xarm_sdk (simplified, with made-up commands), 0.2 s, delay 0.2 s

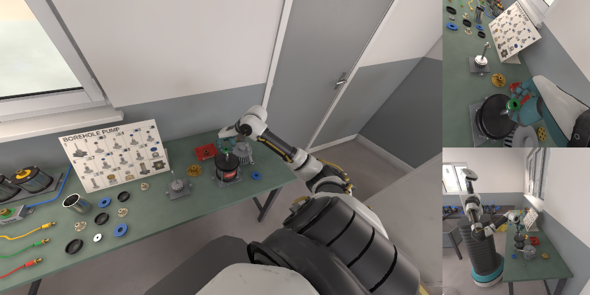R 443 -348 214, -1 2 -100, 86 51 0, 21, tips 15 28 124, 24 64 125, 6 64 125, -10 43 56, -22 42 51. Base. Head -35 45. Camera 61 -53 716, 57 -40 -71, -57 -82 0
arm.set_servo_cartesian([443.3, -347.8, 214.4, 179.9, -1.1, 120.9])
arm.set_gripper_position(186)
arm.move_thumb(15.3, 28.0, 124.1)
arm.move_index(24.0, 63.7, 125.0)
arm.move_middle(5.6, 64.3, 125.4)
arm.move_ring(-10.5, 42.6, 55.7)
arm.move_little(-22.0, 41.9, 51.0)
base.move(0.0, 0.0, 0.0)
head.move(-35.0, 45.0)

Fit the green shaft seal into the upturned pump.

arm.set_servo_cartesian([443.1, -356.6, 212.5, 179.7, -0.3, 120.9])
arm.set_gripper_position(54)
arm.move_thumb(16.5, 48.1, 117.9)
arm.move_index(21.8, 53.7, 122.0)
arm.move_middle(5.5, 53.4, 121.3)
arm.move_ring(-10.7, 42.8, 55.3)
arm.move_little(-21.2, 41.0, 51.8)
